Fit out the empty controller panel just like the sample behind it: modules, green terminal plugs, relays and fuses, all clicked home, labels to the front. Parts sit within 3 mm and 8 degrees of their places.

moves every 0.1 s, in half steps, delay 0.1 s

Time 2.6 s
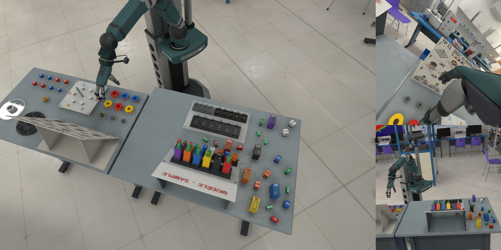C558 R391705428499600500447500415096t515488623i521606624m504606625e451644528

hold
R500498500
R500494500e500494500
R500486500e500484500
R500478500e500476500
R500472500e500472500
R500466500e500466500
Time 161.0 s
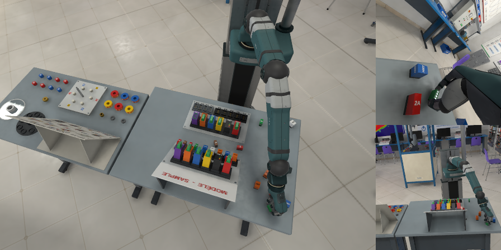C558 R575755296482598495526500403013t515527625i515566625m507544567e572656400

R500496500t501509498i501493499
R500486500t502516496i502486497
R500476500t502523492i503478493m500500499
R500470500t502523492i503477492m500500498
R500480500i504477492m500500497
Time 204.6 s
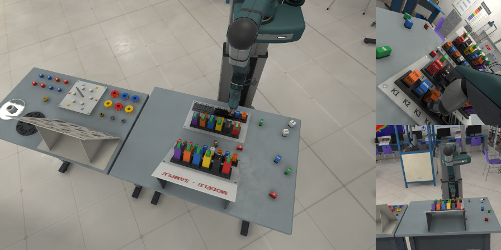C558 R545746420492600503470500405021t515521624i515570625m507544564e538615408

R560478486499478498500t500499500m500499507
R588484480499466498500m500500505
R607490474499458498500
R621494471501454497500m500500502
R629496470500452496500
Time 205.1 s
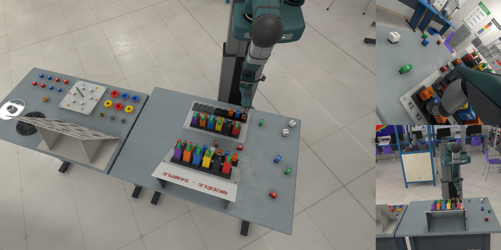C558 R562742416493600500493500400024t515519624i515573625m507544573e557612403

R634498470500454496500
R636500471500456496500
R634502472500460496500
R632504471501464497500
R622504473501468497500
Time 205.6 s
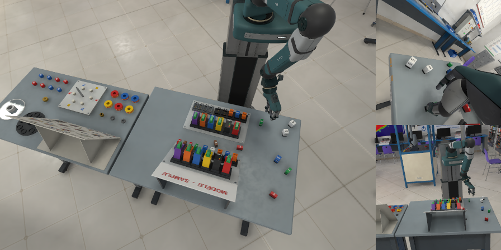C558 R596742408495600499533500406024t515519624i515574625m507543574e593606406

R608506477501474497500
R589512484501482497500
R569514486500488496500
R545516493501492497500
R527518497
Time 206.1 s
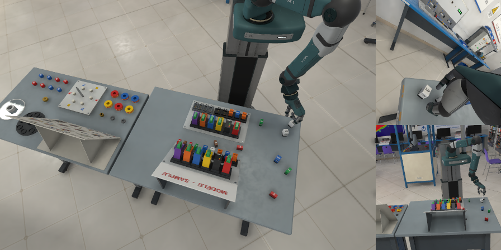C558 R621744403497600499552500415024t515519624i515574625m507543574e611604413

R513514499
R504508500
hold
R500502500
hold
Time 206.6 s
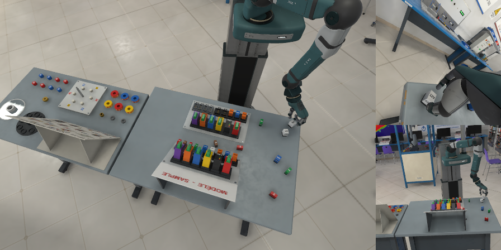C558 R624747402498600499553500416024t515519624i515574625m507543574e613607414

hold
hold
R499508503498498501500t500505500i500496500
R499516503
R500518500i500496500
R502518499t500503500i500496500
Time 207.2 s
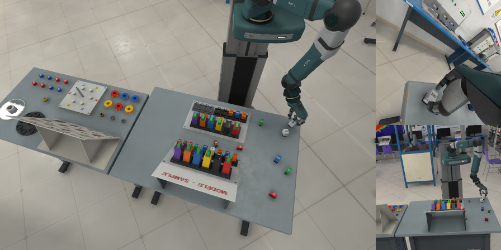C558 R624749403498600499554500416019t515523624i515571625m507543574e614609414

R500514500t500503500i500496500
Rt500503500i500496500
Rt500503500i500496500
R500500500t500504500i500498500
R500502500t500502499i500498499
R500504500498498501500t500504499i501495499m500500497
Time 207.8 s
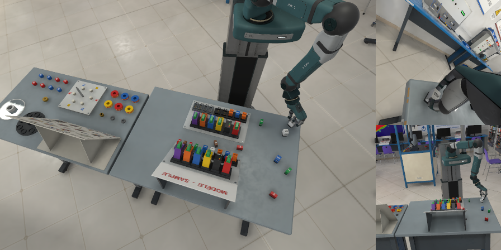C558 R624752402498600498554500416013t516527624i515566626m507543574e614612413

R501504502494486507500
R502504504490472516500t500504499m500500497
R503504503487466519500m500500497
R502504504484466518500m500500497
R502504504487472515500m500500497
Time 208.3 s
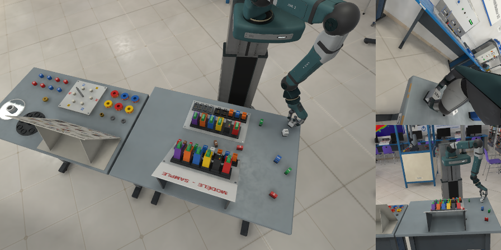C558 R624752402490599491567500426012t516527624i516565625m507543570e615612414

R502504504489480509500
R501504502494490505500
Rm500501499
hold
hold
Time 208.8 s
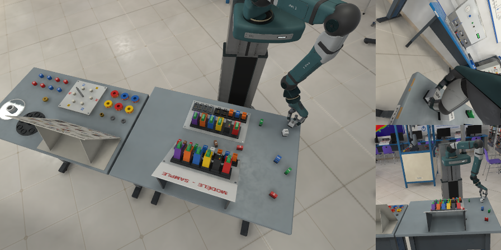C558 R625752402485597481577500437012t516527624i516565625m507544567e616614415

R500488500t500509498i501490497
R499470498t501516496i502484495m500500499
R494448496500502500500t502520494i503480493m500500498
R485434491500506500500m500500497
R458426486502514499500
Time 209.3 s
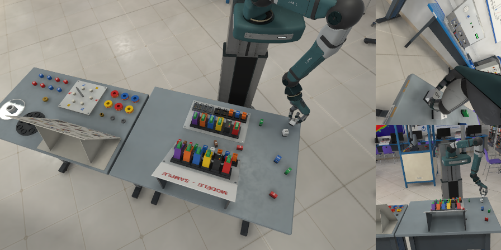C558 R623743402484597481576500435011t515528624i516564625m507544565e614604416

R428426482502524499500m500501498
R398442487503532497500
R377460494503538497500
R368476505502542499500
R363486514502544499500
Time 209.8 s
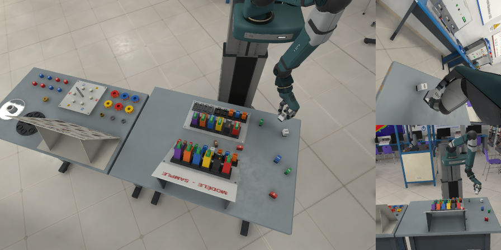C558 R601729400482598487557500418011t515528624i516564625m507545563e599591413

R363494523502546499500
R362498530502548499500
R365504537500548500500
R368508542500550500500
R368514549499552498500
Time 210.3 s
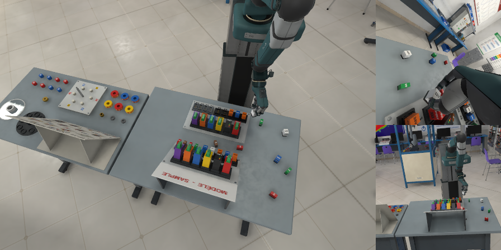C558 R567728407481598496519500402011t515528624i516564625m507545563e569592407

R374522555499552498500
R390532557500548500500
R410538554502542499500
R437544544502530499500
R459548532500520500500
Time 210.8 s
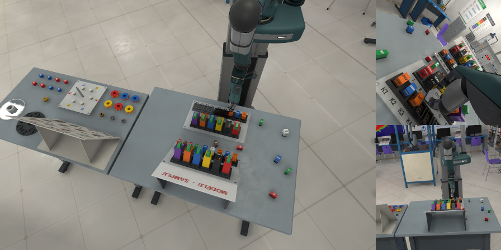C558 R540736420484599504477500403011t515528624i516564625m507545563e537602411

R478542519
R489532509501504502500
R495518504
R499510503
hold
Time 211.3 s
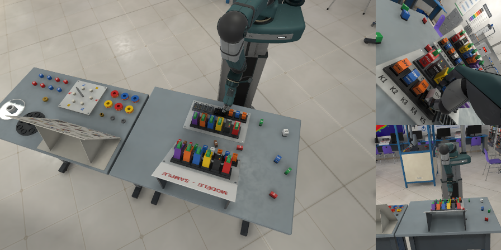C558 R536744424484599505470500404011t515528624i516564625m507545563e529614412

hold
hold
R500500500
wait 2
R499502498499502498500
R500504496
R501504497499502498500
R500504500
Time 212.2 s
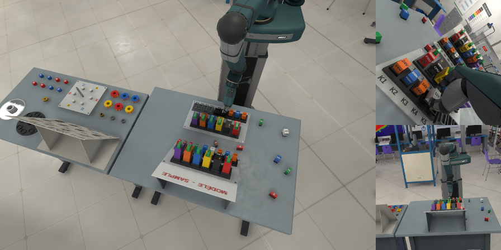C558 R536745423485599505470500405011t515528624i516564625m507545563e528614412

R500506500
R500508500
hold
Rt503519494
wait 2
R500510500t504527490i504474489
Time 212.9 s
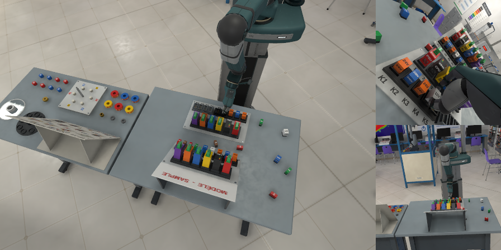C558 R536746423485599505469500405011t516528624i516564625m507545563e528616412

R502518499t504528490i504472488
R502522499i504472488
R502524499t504528490
R502524499t502529489
R500518500
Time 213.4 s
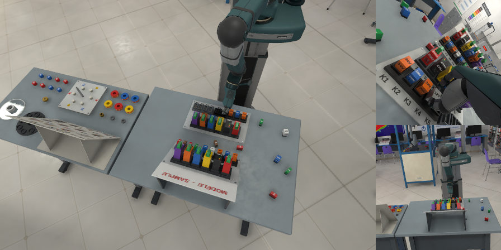C558 R537749423485599505469500405011t515528624i516563625m507545563e529618412

R500506500
R500500500
R500500500
R500500500
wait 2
Rt501515496i501485496
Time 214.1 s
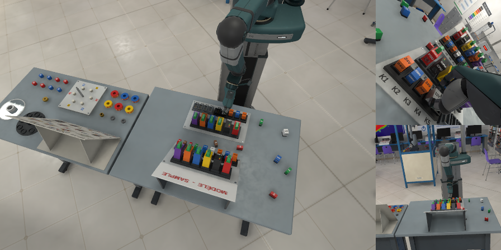C558 R536748423485599505469500405011t515528624i516564625m507545563e528618412

R502498499t500501500i500499500
Rt500498500i500502500
R500494500t501496500i501504500
R501484502t501492500i501508500m500499503
R504472500497500499500i500508500m500499506
R517460499490508493500t500496500i499504500
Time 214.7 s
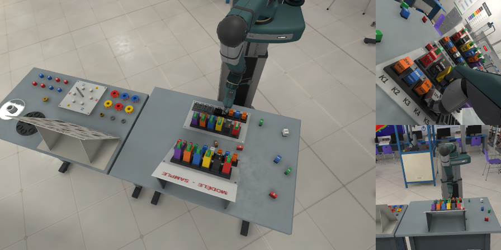C558 R537746423485599505469500405019t515523624i516569625m507545563e529616412

R532450492483516486500i499501500m499500506
R557456470477516478500m499500505
R576470444472512471500m500499505
R585484422472508467500m500500502
R587494410474506466500m500500502
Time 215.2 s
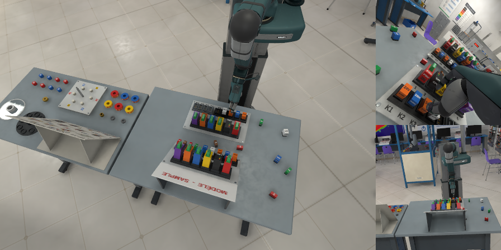C558 R548736417500599490459491409024t515519624i515573625m506544573e540610407

R585500402477504464500m500500501
R581504397480504465500
R577506395482506466500
R572510393484508465500
R569514390486510465500
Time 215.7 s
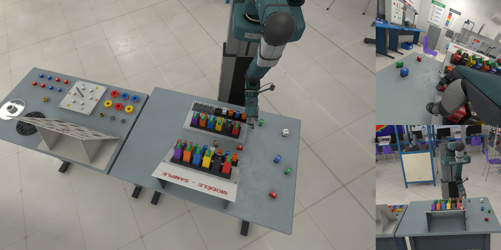C558 R571736390530591470451488414024t515519624i515573625m506543574e564610402

R562518390488512464500
R555522398490512467500
R544528414491512471500
R533532432494510476500
R523532450497506484500
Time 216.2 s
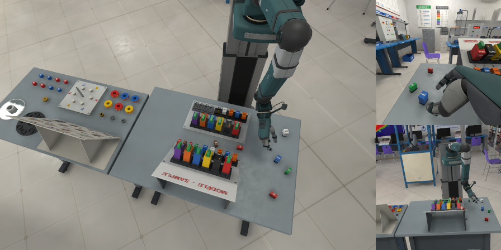C558 R589741361553573457439498421024t515519624i515573625m506543574e577619401

R514528467499502492500
R508524483
R503516492
R501510497
hold
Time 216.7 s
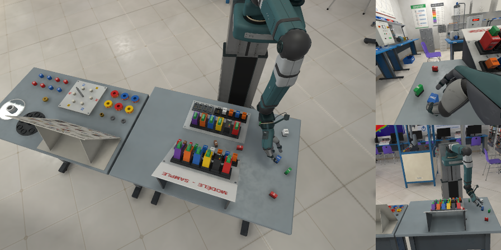C558 R592747355556569455438500422024t515519624i515573625m506543574e579625401

hold
hold
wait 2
R501508497t500505500i500496500
R505516496501498502500
R506518495i500495500
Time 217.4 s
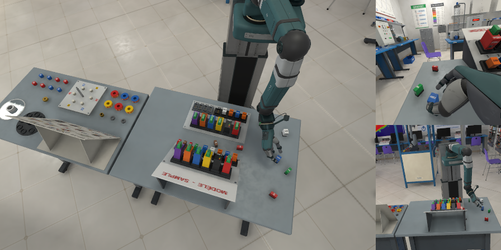C558 R592748354556570455438500422023t515520624i515573625m506543574e579626401

R506516495t500503500i500495500
R504512498t500503500i500495500
R502508499500500500500t500503500i500495500
Rt500503500i500495500
Rt500501500i500498500
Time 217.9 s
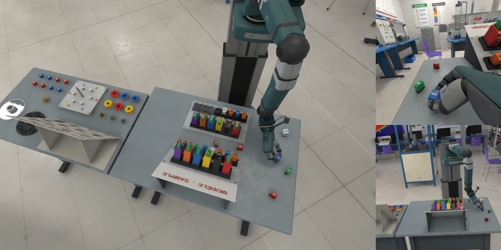C558 R594752353557570456439500421014t516526624i516565626m506543574e579629401

R500502500t500504499i500495498m500500498
R499504498502498504500m500500497
R501502497508490514500t500506499i501494499m500500497
R503500497518482525500m500500497
R504498494521476532500t499506499m500500497
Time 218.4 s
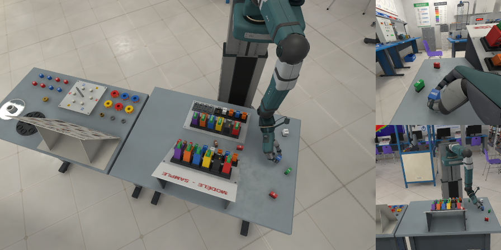C558 R594752353555573460441499419013t516526624i515564625m506544572e580628401

R504498494521472532500m500500497
R504500494519470531500
R505500496517468532500m500500497
R503500497512466532500
R505502496510464531500
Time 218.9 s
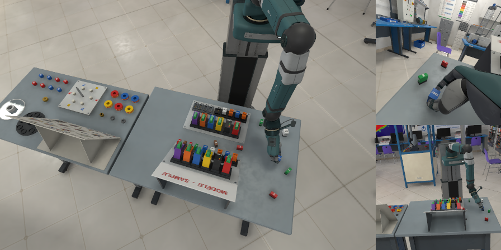C558 R594752353538591485463500407013t517526624i516564626m507544568e580619401

R505502496507464530500
R505502498507462530500
R506502499504462529500
R506502499502460528500
R506504499500460529500
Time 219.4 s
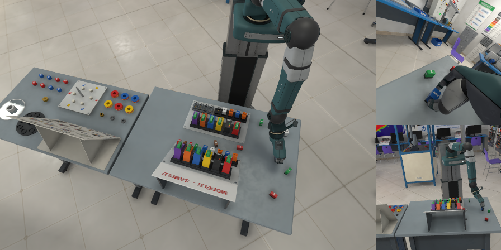C558 R594752353514599499495500400013t516526624i516564626m507544566e582615402

R506504499497460528500
R505504502495460527500
R505504502493460527500
R506504504493460527500
R504506505490462526500
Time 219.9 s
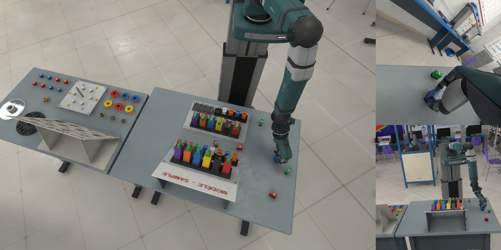C558 R594753353489599496531500405013t516526624i516564626m507544566e584615402

R504506505486462526500
R504506505485464524500
R502506505486470522500
R502504504490478516500
R501504502493488510500
